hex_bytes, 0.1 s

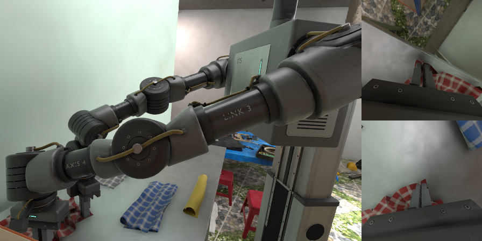R -269 438 537, -1 100 0, 75 0 -66, 3. L -308 438 407, 0 100 1, -100 0 4, 7. Base. Camera 452, 2 21 98, 100 -8 0

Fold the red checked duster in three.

8048037F9800800800F0C7FF80180080B80B804EC7800800800
